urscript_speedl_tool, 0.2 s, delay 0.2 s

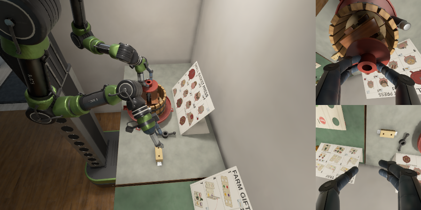R 11 608 316, 41 91 -11, -21 21 96, 46, tips 0 -32 146, 12 32 147, -12 31 146. L -49 681 728, 32 93 -19, 54 -1 84, 32, tips 0 23 144, 12 -25 146, -12 -26 146. Base. Camera 950, 1 78 63, 100 -1 0

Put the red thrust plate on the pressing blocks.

speedl(in_tool([0.000, 0.000, 0.000, 0.00, 0.00, 0.00]), a=5) # right
rq_move(161) # right
set_thumb([0.000, 0.000, 0.000]) # right
set_index([0.000, 0.000, 0.000]) # right
set_middle([0.000, 0.000, 0.000]) # right
speedl(in_tool([0.000, -0.003, 0.002, 0.01, -0.01, 0.02]), a=5) # left
rq_move(220) # left
set_thumb([0.000, 0.000, 0.000]) # left
set_index([0.000, 0.000, 0.000]) # left
set_middle([0.000, 0.000, 0.000]) # left
set_base([0.000, 0.000, 0.00])
